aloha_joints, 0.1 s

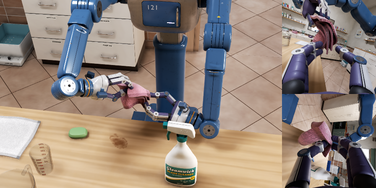R joints 111 0 48 49 -109 -130, 566 -62 226, -58 71 -40, -20 35 92, 6, tips 0 -11 144, 12 13 146, -12 11 145. L joints 97 1 71 85 -108 -50, 535 13 144, -18 -95 25, -94 25 25, 32, tips 0 25 145, 12 -24 147, -12 -24 147. Torso joints 778. Camera 1586 227 1113, -73 -17 -66, -19 98 -5
[1.694, 0.023, 1.245, 1.486, -1.888, -0.866, 0.25, 0.000, 0.025, 0.145, 0.012, -0.024, 0.147, -0.012, -0.024, 0.147, 1.941, 0.007, 0.837, 0.847, -1.908, -2.271, 0.04, 0.000, -0.011, 0.144, 0.012, 0.013, 0.146, -0.012, 0.011, 0.145, 0.778]

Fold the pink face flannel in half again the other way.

[1.707, 0.000, 1.265, 1.506, -1.879, -0.874, 0.25, 0.000, 0.026, 0.145, 0.012, -0.024, 0.147, -0.012, -0.024, 0.147, 1.942, 0.007, 0.838, 0.847, -1.907, -2.271, 0.00, 0.000, -0.007, 0.143, 0.012, 0.010, 0.144, -0.012, 0.009, 0.145, 0.778]
